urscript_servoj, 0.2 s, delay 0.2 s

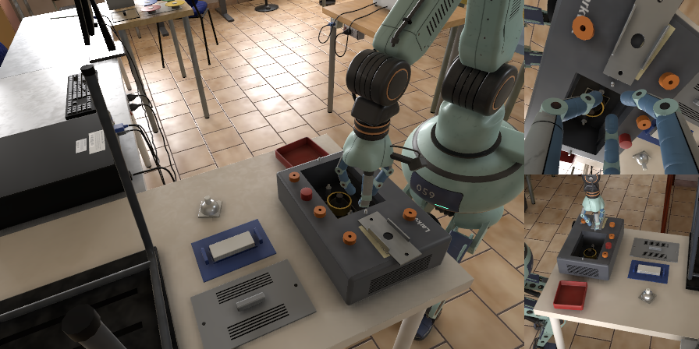R joints 4 0 120 2 49 15, 360 -24 151, 1 1 -100, 94 -35 0, 29, tips 0 -22 147, 19 11 146, -21 12 147. Torso joints 138. Base. Camera 825 254 664, -46 -60 -65, -74 67 -9
servoj([0.0750, -0.0077, 2.0909, 0.0321, 0.8494, 0.2656])
rq_move(203)
set_thumb([0.000, -0.022, 0.147])
set_index([0.019, 0.011, 0.146])
set_middle([-0.021, 0.012, 0.147])
set_torso([0.138])
set_base([0.000, 0.000, 0.0000])

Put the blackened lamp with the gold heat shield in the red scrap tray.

servoj([0.2813, -0.0248, 2.1583, 0.0816, 0.8109, 0.0194])
rq_move(219)
set_thumb([0.000, -0.017, 0.145])
set_index([0.014, 0.008, 0.144])
set_middle([-0.014, 0.008, 0.144])
